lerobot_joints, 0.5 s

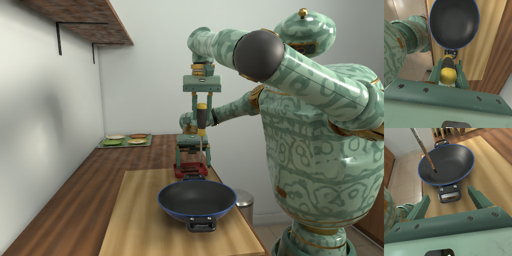R joints 60 61 -57 128 -100 53 -42, 435 -101 97, 14 81 -58, 98 -18 0, 92. L joints 126 8 -82 93 -110 122 119, 424 -31 274, 2 -1 -100, 95 -31 2, 29. Torso joints 223. Base. Camera 621 698 384, -22 -96 -19, -97 22 -1
{"right_j1.pos": 60.1, "right_j2.pos": 61.4, "right_j3.pos": -57.4, "right_j4.pos": 128.4, "right_j5.pos": -100.5, "right_j6.pos": 53.3, "right_j7.pos": -42.1, "right_grip.pos": 84, "left_j1.pos": 125.9, "left_j2.pos": 7.5, "left_j3.pos": -81.6, "left_j4.pos": 93.4, "left_j5.pos": -110.1, "left_j6.pos": 122.3, "left_j7.pos": 118.9, "left_grip.pos": 27, "t1.pos": 222.6, "forward.pos": 0.0, "left.pos": 0.0, "turn_left.pos": 0.0}

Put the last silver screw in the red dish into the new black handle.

{"right_j1.pos": 60.0, "right_j2.pos": 61.5, "right_j3.pos": -57.4, "right_j4.pos": 128.4, "right_j5.pos": -100.4, "right_j6.pos": 53.2, "right_j7.pos": -42.2, "right_grip.pos": 84, "left_j1.pos": 125.0, "left_j2.pos": 1.7, "left_j3.pos": -82.0, "left_j4.pos": 87.2, "left_j5.pos": -109.6, "left_j6.pos": 121.9, "left_j7.pos": 119.8, "left_grip.pos": 18, "t1.pos": 222.6, "forward.pos": 0.0, "left.pos": -0.1, "turn_left.pos": 0.0}
